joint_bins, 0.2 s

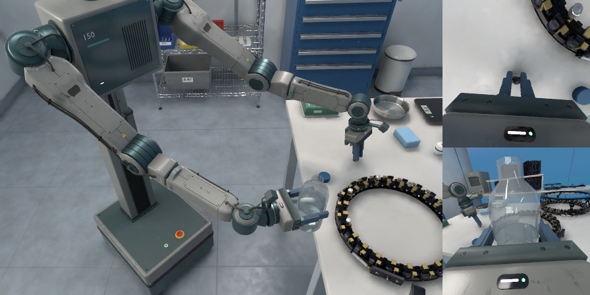R joints 45 -16 36 -94 48 -100, 819 136 169, 50 87 0, 87 -50 0, 78. L joints 50 24 34 20 -74 159, 759 534 29, 24 0 -97, -1 -100 0, 16. Torso joints 850. Camera 1066 -444 933, -54 49 -68, 70 71 -3

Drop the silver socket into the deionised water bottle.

128 128 128 128 128 128 158 127 129 139 129 119 131 1 128
